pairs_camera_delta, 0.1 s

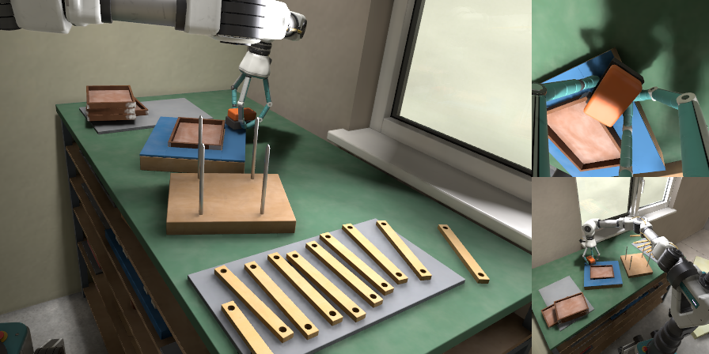R -66 -150 1272, -23 88 42, 59 47 -65, 37, tips 0 -40 198, 6 17 194, -5 16 194. Base. Camera 1290, 8 -89 -44

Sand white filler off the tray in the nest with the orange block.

position x=+10 y=+3 z=-4 rotation rx=-0.1 ry=-0.4 rz=+0.2 grip=-15 thumb thumb_x=+0 thumb_y=+34 thumb_z=-9 index index_x=-9 index_y=-24 index_z=-7 middle middle_x=+9 middle_y=-19 middle_z=-6
